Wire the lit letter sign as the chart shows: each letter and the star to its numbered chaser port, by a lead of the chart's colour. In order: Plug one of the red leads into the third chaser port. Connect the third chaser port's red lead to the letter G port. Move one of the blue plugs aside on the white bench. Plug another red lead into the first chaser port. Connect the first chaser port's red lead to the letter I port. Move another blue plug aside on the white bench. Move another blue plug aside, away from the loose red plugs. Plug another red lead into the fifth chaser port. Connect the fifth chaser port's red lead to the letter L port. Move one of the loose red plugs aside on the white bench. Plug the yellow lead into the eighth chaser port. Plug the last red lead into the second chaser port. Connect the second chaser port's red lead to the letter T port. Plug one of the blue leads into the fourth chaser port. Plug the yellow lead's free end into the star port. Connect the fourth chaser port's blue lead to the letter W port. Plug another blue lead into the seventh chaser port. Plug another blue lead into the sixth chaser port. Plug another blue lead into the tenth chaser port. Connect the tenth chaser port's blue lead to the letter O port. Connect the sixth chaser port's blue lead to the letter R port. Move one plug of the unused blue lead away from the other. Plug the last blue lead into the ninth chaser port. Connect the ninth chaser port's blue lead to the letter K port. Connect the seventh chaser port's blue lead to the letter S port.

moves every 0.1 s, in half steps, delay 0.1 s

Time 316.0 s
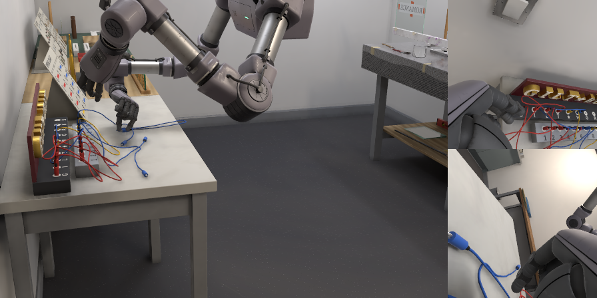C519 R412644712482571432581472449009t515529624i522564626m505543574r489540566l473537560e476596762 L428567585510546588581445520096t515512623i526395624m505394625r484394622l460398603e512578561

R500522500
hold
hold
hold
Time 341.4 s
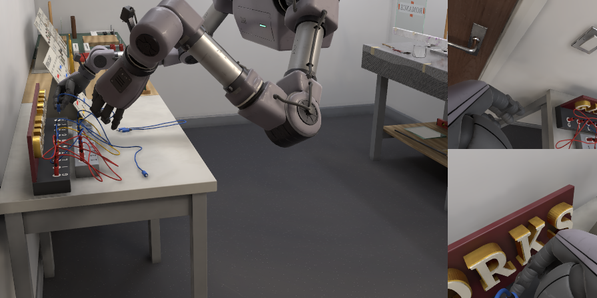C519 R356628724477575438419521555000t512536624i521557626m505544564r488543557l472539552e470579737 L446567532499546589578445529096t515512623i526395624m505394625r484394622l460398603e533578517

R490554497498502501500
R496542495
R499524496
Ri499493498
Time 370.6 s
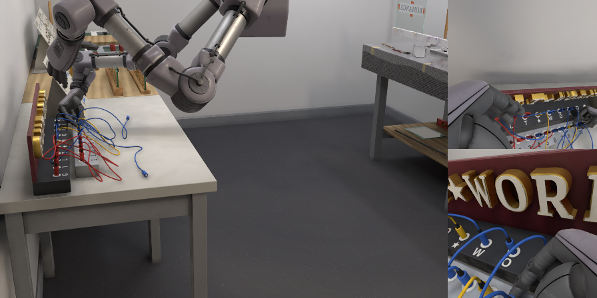C519 R369644725545572447414520454001t513533625i521554626m505545563r488543556l472540551e445584753 L402567618525546585584445505096t515512623i526395624m505394625r484394622l460398603e480578579

R502490499t502500500i501505500m500499509r501496507l501497506
R503476497504500499500t502498500i501506500m500501507r500498507l501498506
R502468495508500497500i501505500m500500505r500499505l500499505
R504478494
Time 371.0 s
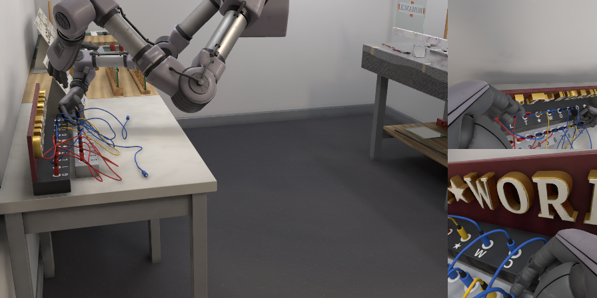C519 R370642725546572448414521454003t515533625i521559626m505544571r489540563l473537557e447585753 L402567618525546585584445505096t515512623i526395624m505394625r484394622l460398603e480578579

Ri500501500m500499502r500500502
Ri500499500
hold
Rt500503500i500498500
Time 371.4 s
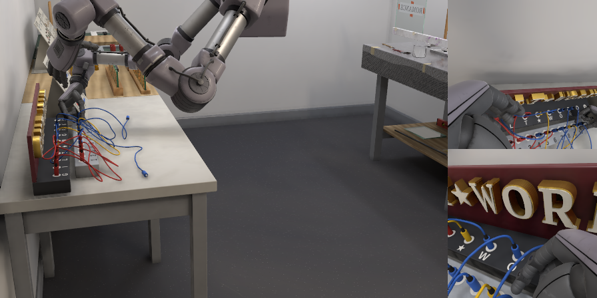C519 R370639724546573449414523454005t515532625i522561626m505543574r489540566l473538560e448587752 L402567618525546585584445505096t515512623i526395624m505394625r484394622l460398603e480578579

R500498500t500505500i500495500
R502496499t500505498i499495498r500500499
Rt501516495i499484494m500500497r500500498l500500498
R502500499t500501500i500499500m500501500r500501500l500500499
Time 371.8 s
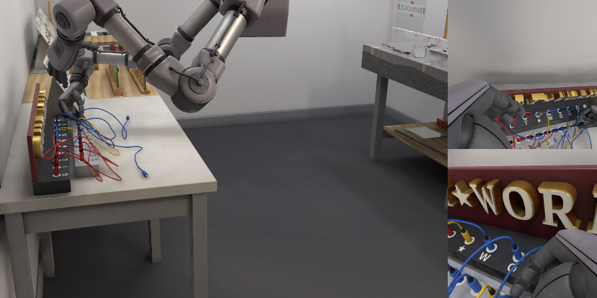C519 R370639724546573449414523454000t515536624i521557625m505543574r489540566l473538560e448587752 L402567618525546585584445505096t515512623i526395624m505394625r484394622l460398603e480578579

Rt501510497i499490497m500500499r500500499l500500499
Rt503521491i498480490m500500497r500500497l500500498
R500506500t503524489i498477488r500500497
R501512502t503519492i499482491m500500497r500500497l500500498
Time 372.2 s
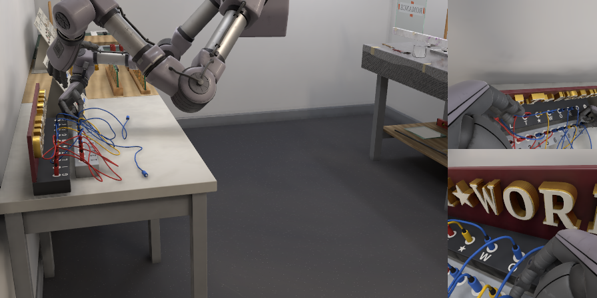C519 R371639724546573449414523454000t514540623i521553624m505544571r489540563l473538557e448587752 L402567618525546585584445505096t515512623i526395624m505394625r484394622l460398603e480578579

R503516501t504515494i499485493m500500497r500500497l500500498
R506518500t504509497i499491495m500500497l500500498
R510522498t504503499i500496498m500500497r500501497l500500498
R513526500t504501500i500498499l500501498
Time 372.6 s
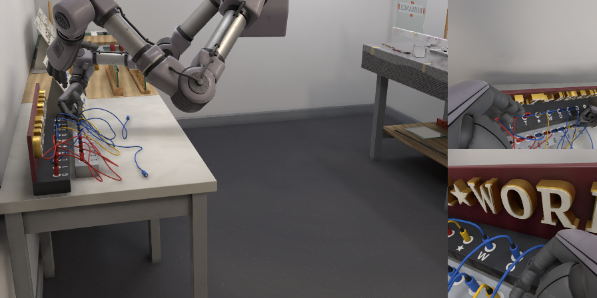C519 R370639724546573449414522454000t512543622i521551624m505544568r489540560l473538555e448586753 L402567618525546585584445505096t515512623i526395624m505394625r484394622l460398603e480578579

R515526499r500501499
R516526496t500502500m500500501r500500501l500501500
R518530496r500500502l500500501
R520532497m500500502
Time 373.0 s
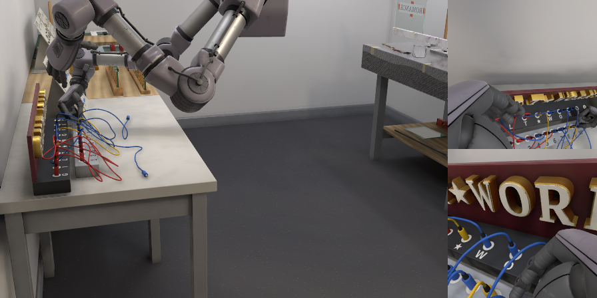C519 R370641725545573449414522454000t516540623i521551623m505544566r488541559l473539553e448586753 L401567618525546585584445505096t515512623i526395624m505394625r484394622l460398603e480578579

Rt499505499i500497499l500500501
Rt498506499i499496499
Rt498507498i500494498m500500499
Rt498505499i500497499
R521528492t498506498i500495498r500500499l500500499
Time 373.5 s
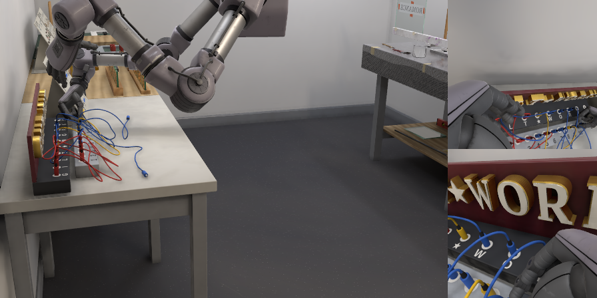C519 R370641725545573449414522454000t518540623i521551624m505544567r488541560l473539555e448586753 L401567618525546585584445505096t515512623i526395624m505394625r484394622l460398603e480578579

R519526493t498505499i500496499
R515522494t497503499i500498499
R515522494
Ri500497499r500500501
R519522493l500500501
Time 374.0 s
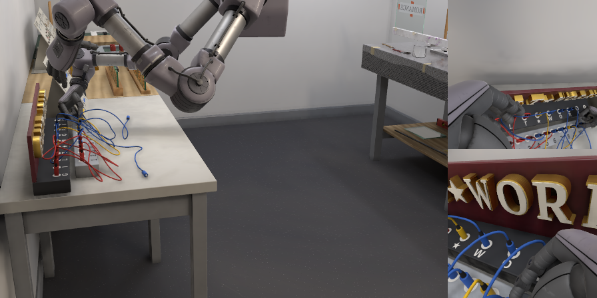C519 R370641726546573449414522454000t519540623i521552624m505544567r488541559l473539554e447586753 L402567618525546585584445505096t515512623i526395624m505394625r484394622l460398603e480578579

R523522492m500500501
R524522489
R520522486r500500501
R516522486m500500501
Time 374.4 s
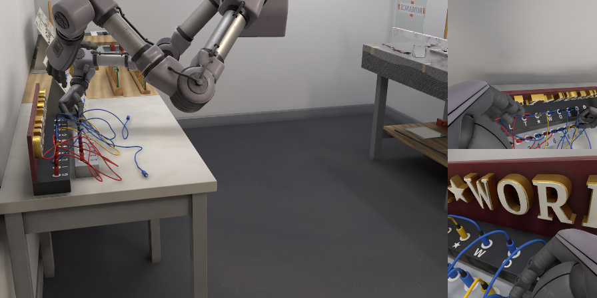C519 R370641726545573449414522455000t519541623i521553624m505544568r488541560l473539555e448587753 L401567618525546585584445505096t515512623i526395624m505394625r484394622l460398603e480578579

R512522487
R514522493
R516522496
R518522496
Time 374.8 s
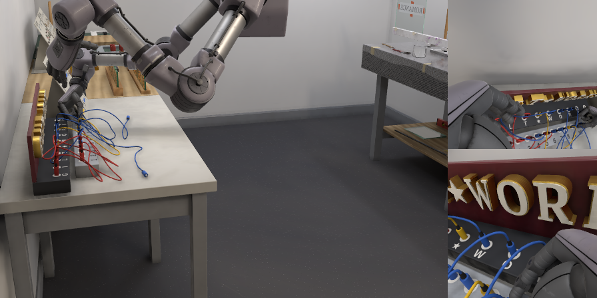C519 R369641725546573449414522454000t519540623i521552624m505544568r488541561l473539555e447586753 L401567618525546585584445505096t515512623i526395624m505394625r484394622l460398603e480578579

R520522491
hold
hold
hold
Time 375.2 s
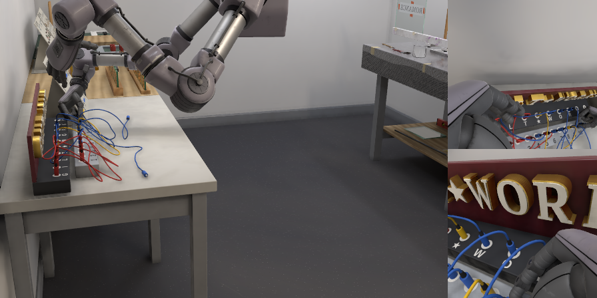C519 R370641725545573449414522454000t519540623i521552624m505544568r488541561l473539555e448586753 L401567618525546585584445505096t515512623i526395624m505394625r484394622l460398603e480578579

R509510495t497502500i500498499l500500501
R501502497t497498500i500502500m500500502r500499502l500499502
R502496495t497493501i501506501m500500505r500499504l500499504
R505492490t497492501i500508501m500500505r500499505l500499504
Rt498492501
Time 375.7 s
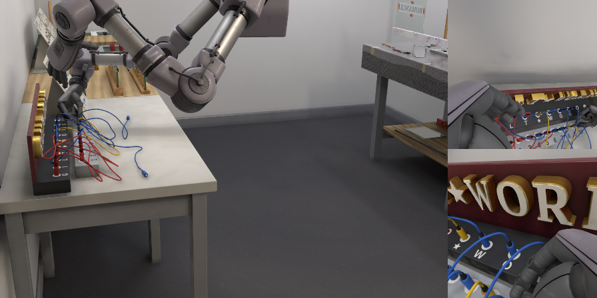C519 R369641725546573449414523454000t516539623i521555624m505543571r489540563l473538557e446585753 L402567618525546585584445505096t515512623i526395624m505394625r484394622l460398603e480578579

Rt499496501r500500501
Rt500499501
hold
R500500500t500503500
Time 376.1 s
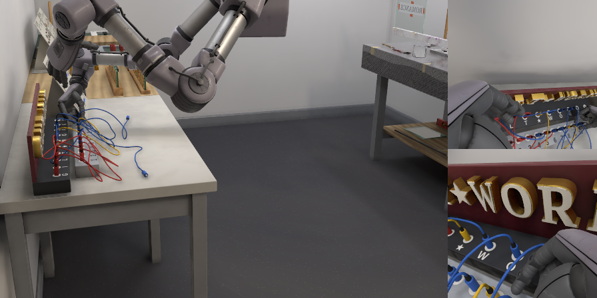C519 R370640724546573449414523454006t515531625i522561625m505544574r489540566l473537560e447586752 L402567618525546585584445505096t515512623i526395624m505394625r484394622l460398603e480578579

R502498499t500506499i500497500
R502496499
Rt500503500i499496500
R502500499t501502499i500498499
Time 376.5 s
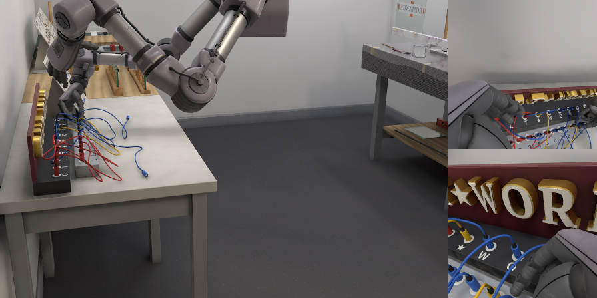C519 R370639724546573449414523454000t515536624i521559625m505544574r489540566l473537560e448586752 L402567618525546585584445505096t515512623i526395624m505394625r484394622l460398603e480578579

Rt501512496i499489496m500500498r500500498l500500498
Rt503521491i499481491m500500497r500500497l500500497
R500502500t504528487i498475486m500500497r500500497
R501506502m500500497r500500497l500500498
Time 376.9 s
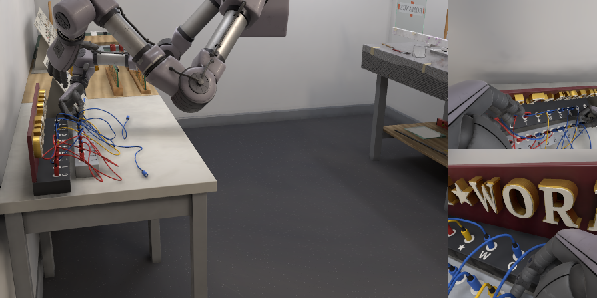C519 R371639724546573449414523454000t514540623i521554624m505544572r489540564l473537557e448587752 L402567618525546585584445505096t515512623i526395624m505394625r484394622l460398603e480578579

R503510501t505525488i498477487m500500497r500500497l500500498
R505514502t505524489i498478488m500500497r500500497l500500498
R509518501t505522490i499479489m500500497r500500497l500500498
R511520500t505521491i499481491m500500497r500501497l500501498
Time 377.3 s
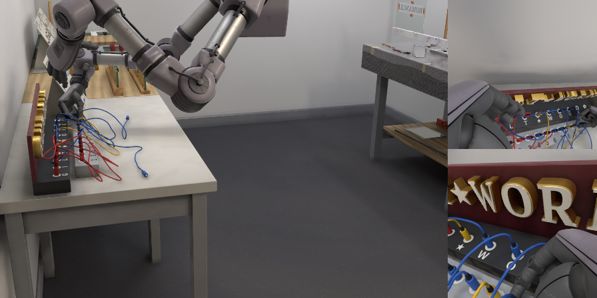C519 R371640724546573449414523454000t512541623i521553623m505544568r489540560l473537555e448587753 L402567618525546585584445505096t515512623i526395624m505394625r484394622l460398603e480578579

R511522500t505519492i498483492m500500497l500501498
R513526500502498499500t505518493m500500497r500501498l500501498
R515528499t505517493i499484493m500501498r500501499
R516530498t504516494i499485493r500501499l500501499
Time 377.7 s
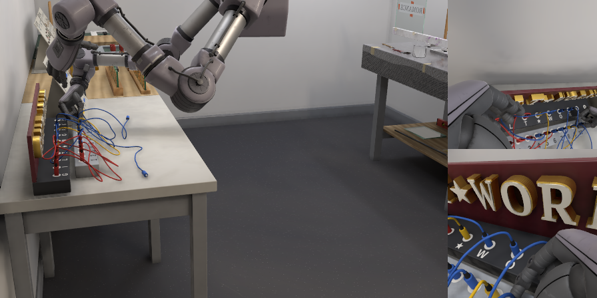C519 R370641724546573449414522454000t513541623i521554624m505544564r488541557l473539552e448587753 L402567618525546585584445505096t515512623i526395624m505394625r484394622l460398603e480578579

Rt503516494i499486494m500501499r500501499l500501499
R519530499t503515494i499487494r500501499l500501499
Rt502510497i499492497
Rt501504499i500497499m500499502r500500502l500500501
R518526498i500498499m500499503r500499503l500499502
R511514496t500501500i500501500m500499505r500498504l500499503
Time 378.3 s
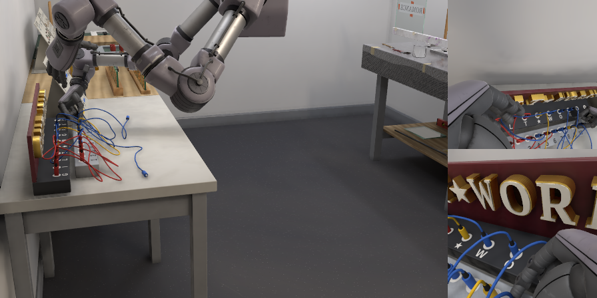C519 R370641725546573449414521454000t515540623i521554624m505545563r488543556l472540551e448586753 L401567618525546585584445505096t515512623i526395624m505394625r484394622l460398603e480578579

R501500497t499494501i500505501m500500506r500499505l500499505
R493488505504502499500t500490501i501508501m500499507r500499506l500499505
R484476514508502504500t500490501i501508501m500500506r500499505l500499505
R482454520516506509500r500499504
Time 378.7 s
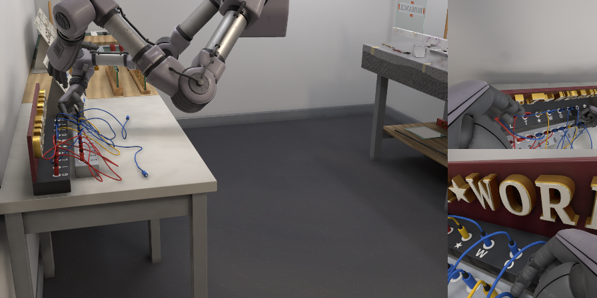C519 R370640725546573450414523454002t515534624i522559625m505543571r489541562l473538557e447586752 L402567618525546585584445505096t515512623i526395624m505394625r484394622l460398603e480578579

R487438517524508513500
R508436521535512515500
R524438530544514520500
R539452548546516521500
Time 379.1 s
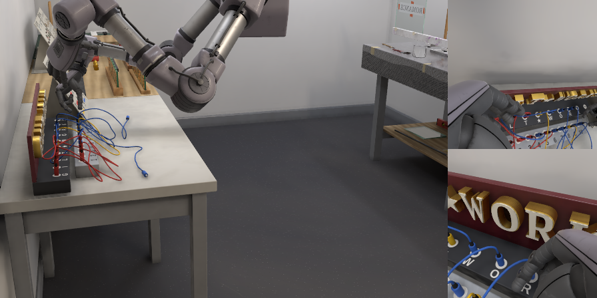C519 R367629730537585461410523463011t515528624i522564625m505544574r489540566l473538559e451590751 L402567618525546585584445505096t515512623i526395624m505394625r484394622l460398603e480578579

R548468566546516519500
R553482574546516519500
R557490579546514519500
R558496581543514518500
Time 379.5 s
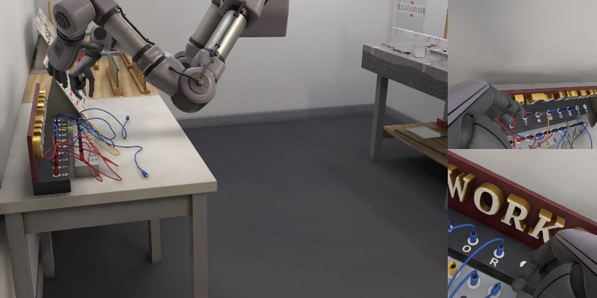C519 R374622741521596484404518479011t515528624i522564625m505544574r489540566l473538559e465599749 L402567618525546585584445505096t515512623i526395624m505394625r484394622l460398603e480578579

R558498583542514516500
R556504584543514518500
R555512580543514518500
R555522580545514518500
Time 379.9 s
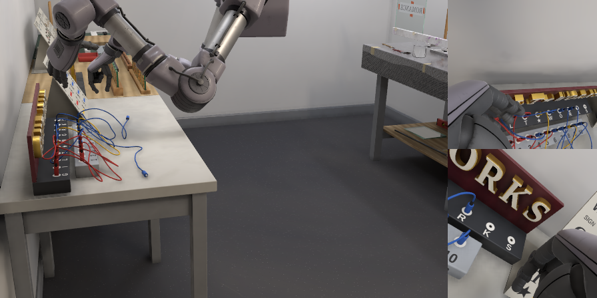C519 R386621759507599513400508494011t515528624i522564625m505544574r489540566l473538559e481605750 L402567618525546585584445505096t515512623i526395624m505394625r484394622l460398603e480578579

R552532577545514518500
R547546570546516519500
R542560561544516520500
R534572545540512517500
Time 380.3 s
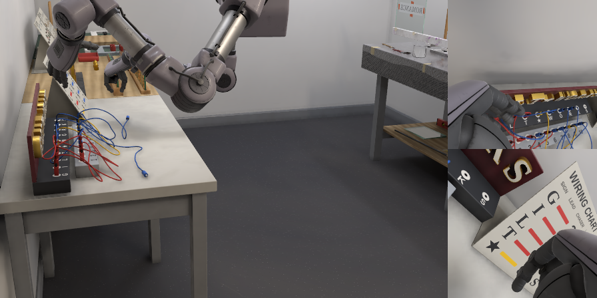C519 R397626778496589546401492507011t515528624i522564625m505544574r489540566l473538559e500608752 L402567618525546585584445505096t515512623i526395624m505394625r484394622l460398603e480578579

R524576532535510515500
R515574518528508511500
R510566509521506509500
R506556504515504507500
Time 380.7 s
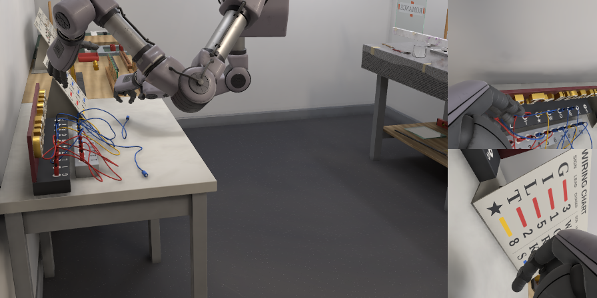C519 R402640786492574566403479512011t515528624i522564625m505544574r489540566l473538559e510608752 L402567618525546585584445505096t515512623i526395624m505394625r484394622l460398603e480578579

R503544501510502505500
R500526500
hold
hold
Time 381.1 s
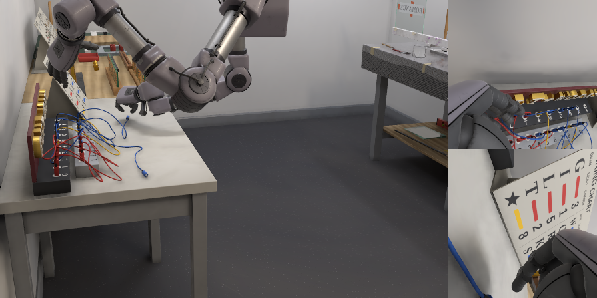C519 R403649787491568572404475512011t515528624i522564625m505544574r489540566l473538559e510608752 L402567618525546585584445505096t515512623i526395624m505394625r484394622l460398603e480578579

hold
R503510501
R501522502
R501528502500498500500
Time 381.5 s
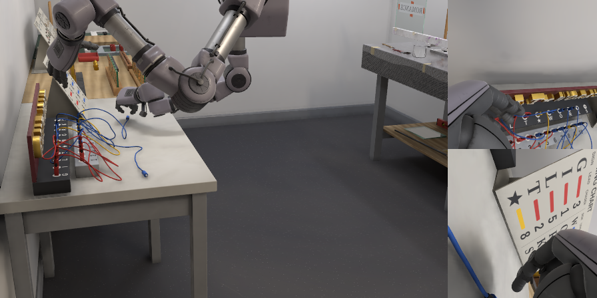C519 R403650787491569572404475512011t515528624i522564625m505544574r489540566l473538559e510608752 L402567618525546585584445505096t515512623i526395624m505394625r484394622l460398603e480578579

R501528502
R503524501
R500518500
R500514500500500500500
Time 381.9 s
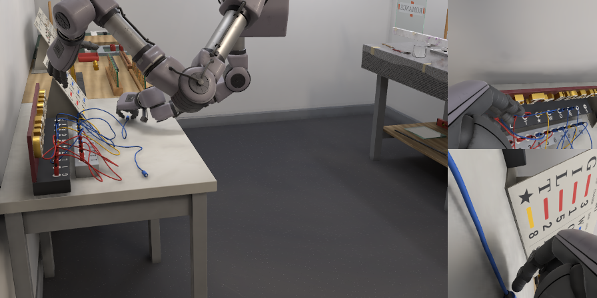C519 R403655787490568572404475511010t513529624i522564625m505544574r489540566l473538559e510608753 L402567618525546585584445505096t515512623i526395624m505394625r484394622l460398603e480578579

hold
Rt505499501
Rt506499501
Rt506501501
Rt505505500i500496500
Rt504505500
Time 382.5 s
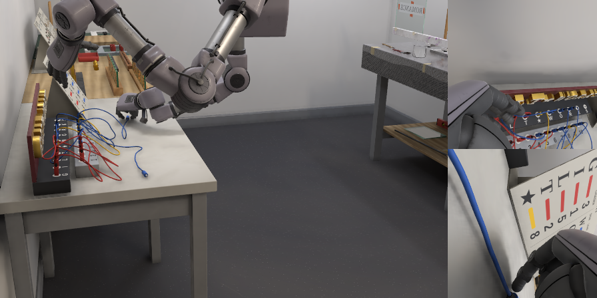C519 R403656787491568573404475511009t511530624i522564625m505544574r489540566l473538559e509608753 L402567618525546585584445505096t515512623i526395624m505394625r484394622l460398603e480578579

Rt504505500i499496500
Ri499496500
Rt504504500i500496500
Ri499495500
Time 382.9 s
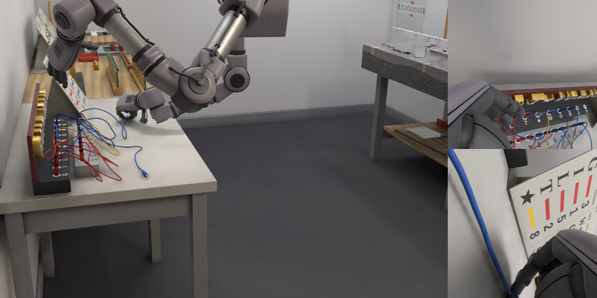C519 R403656787490568573404474511002t512534624i522560626m505544574r489540566l473538559e509608753 L402567618525546585584445505096t515512623i526395624m505394625r484394622l460398603e480578579

Rt503504501i499494500
Rt503502499i500496498r500500499
Rt503507498i499493497m500500498r500500498l500500498
R505508502t503511496i499488495m500500497r500500497
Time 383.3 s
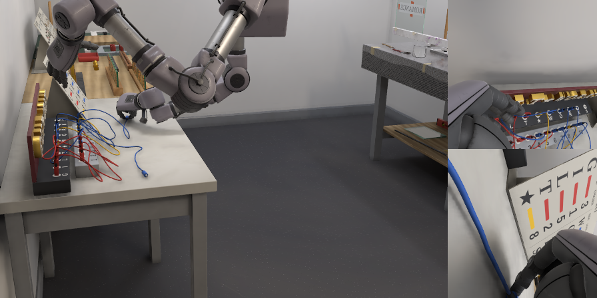C519 R403655787490568573404474511001t512536624i521559626m505544574r489540566l473538559e509608753 L402567618525546585584445505096t515512623i526395624m505394625r484394622l460398603e480578579

R505500502t503510497m500500497r500500497l500500497
R505490502m500500497r500500497
R503474501i499487495m500500497r500500497l500500498
R498464501t502506498i499492497m500500497r500500497l500500498
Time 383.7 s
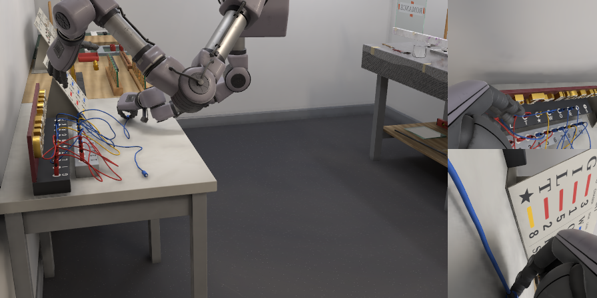C519 R404654787490568572404475511000t513537624i521558626m505544570r489540562l473538556e510608753 L402567618525546585584445505096t515512623i526395624m505394625r484394622l460398603e480578579

R499476498t502503499i500495498m500500497r500500497l500500498
Rt502504499m500500497r500501498l500501498
Rr500502499
Rm500501500
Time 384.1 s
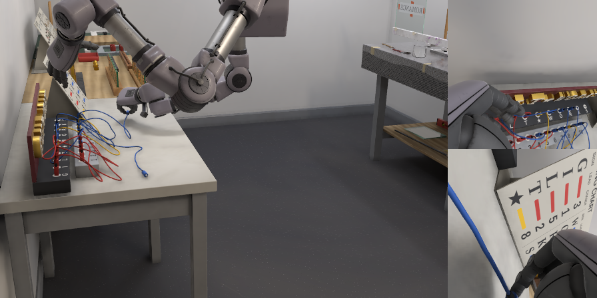C519 R404650787490568572404475511000t513535624i521558625m505544566r488541558l473538554e511608753 L402567618525546585584445505096t515512623i526395624m505394625r484394622l460398603e480578579

R498496501
R501482502496502501500t501505499i500496499m500500501r500500501l500500501
R501462504491506505500i500497499m500499501
R505442507482510509500r500499502
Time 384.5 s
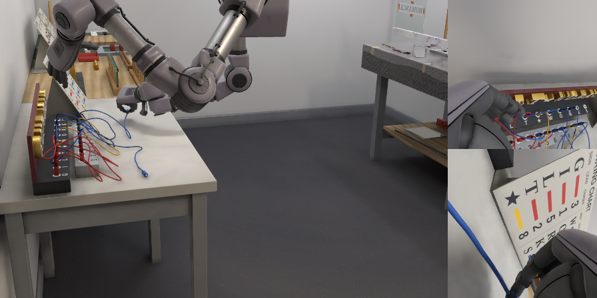C519 R404648787490570571404474512001t513535624i521558625m505544567r488542559l473539554e511608753 L402567618525546585584445505096t515512623i526395624m505394625r484394622l460398603e480578579

R508432510474514512500i500496499m500500501
R513424517466518517500
R519424523456522520500
R522432526453526522500i500494498
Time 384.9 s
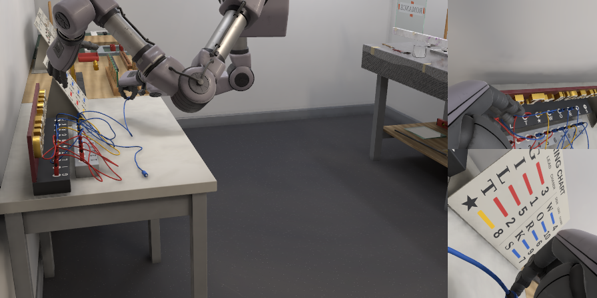C519 R405634789489582556409469529000t513536624i521558626m505544568r489541561l473539554e513608756 L402567618525546585584445505096t515512623i526395624m505394625r484394622l460398603e480578579

R525440527451528522500t501506498i500493498m500500499r500501499
R524452525453526522500r500501498l500500499
R522460524458522520500t501506498i500494498m500500498
R520468520463520516500t501504499i500496499m500500499
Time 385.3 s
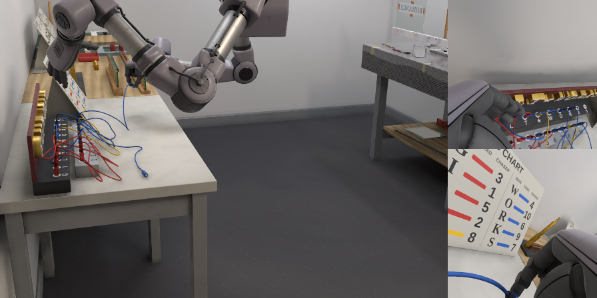C519 R410623793482595527422470555000t513536624i521558626m505544567r488542559l473539554e517604771 L402567618525546585584445505096t515512623i526395624m505394625r484394622l460398603e480578579

R517478517471516513500m500500501r500500501l500500501
R510488509481510507500r500499501
hold
hold
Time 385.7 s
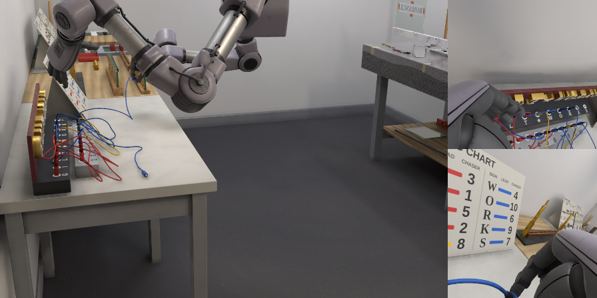C519 R413619796477597512430475567000t512536624i521558626m505544567r488541560l473539554e521596788 L402567618525546585584445505096t515512623i526395624m505394625r484394622l460398603e480578579

hold
hold
B499502506
B497506518
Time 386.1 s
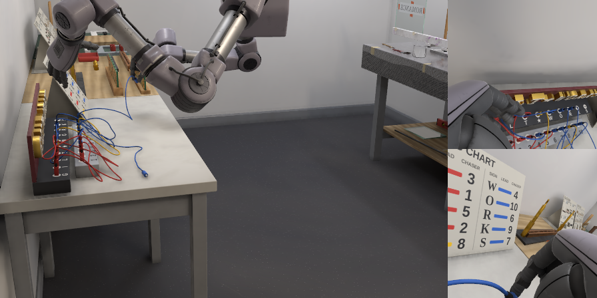C519 R413619796477597512430475567000t512536624i521558626m505544567r488541560l473539554e520596788 L402567618525546585584445505096t515512623i526395624m505394625r484394622l460398603e480578579

B495511533
B493516546
B491520558
B489522567
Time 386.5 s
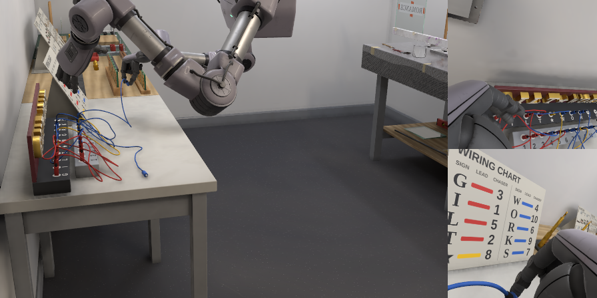C519 R405619779476597509424475560000t512536624i521558626m505544567r488541560l473539554e514596784 L413567601516546587583445514096t515512623i526395624m505394625r484394622l460398603e492578572

B488524574
B488525577
B488524575
B489522569
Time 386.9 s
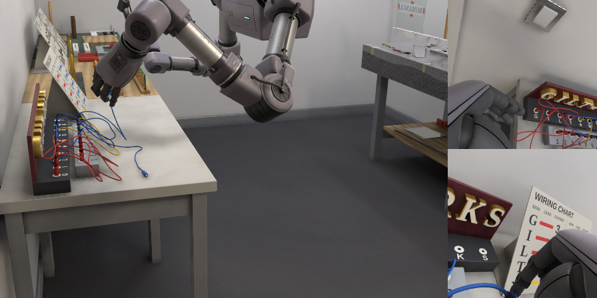C519 R396619743475597504413475542000t512536624i521558626m505544567r488541560l473539554e501596771 L441567571497546589578445531096t515512623i526395624m505394625r484394622l460398603e524578560

B490521564
B492517552
R498498501 B494513540
B496509526
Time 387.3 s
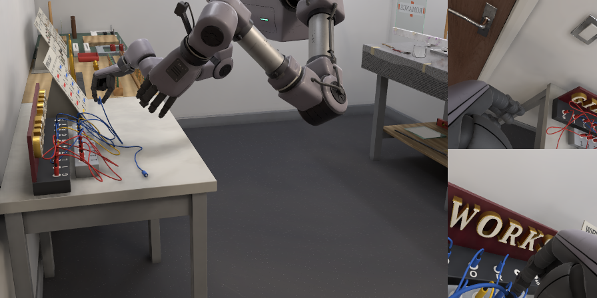C519 R393619713474597500407475526000t512536624i521558626m505544567r488541560l473539554e492596758 L468567551481546587571445544096t515512623i526395624m505394625r484394622l460398603e553578554

B498504511
hold
hold
hold
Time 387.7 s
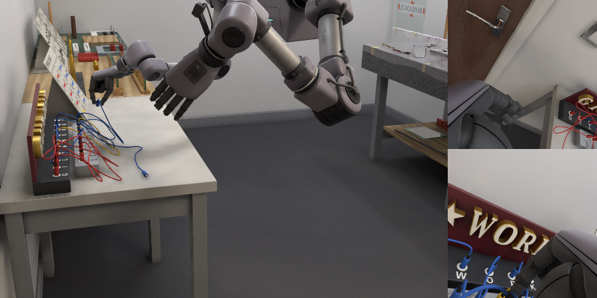C519 R394619708474597499406475523000t512536624i521558626m505544567r488541560l473539554e490596755 L473567549479546586570445546096t515512623i526395624m505394625r484394622l460398603e561578554

R502500499498500501500
R500500500
hold
hold
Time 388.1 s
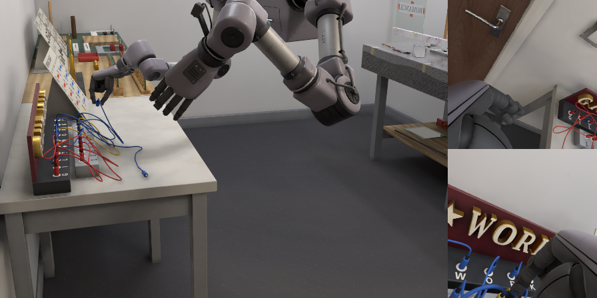C519 R394619708474597498406475524000t512536624i521558626m505544567r488541560l473539554e490596756 L473567549479546586570445546096t515512623i526395624m505394625r484394622l460398603e560578554

hold
hold
R486500509501502502500
R473498519503502503500
R458496530504504505500
